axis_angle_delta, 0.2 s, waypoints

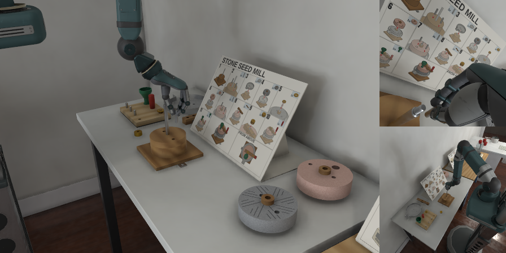R 459 -178 165, -1 1 -100, 90 -44 -1, 0, tips 15 40 125, 25 55 126, 6 55 125. Base. Camera 16 -1100 579, 43 80 -42, 87 -49 -5

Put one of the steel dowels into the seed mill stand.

position: -1.3 0.2 -4.6; rotation: -0.53 -0.47 -0.71 0.7; gripper: 0.0; thumb: 0.1 0.6 -0.2; index: -0.1 -0.3 -0.1; middle: 0.0 -0.2 -0.1
base: 0.0 0.0 0.0
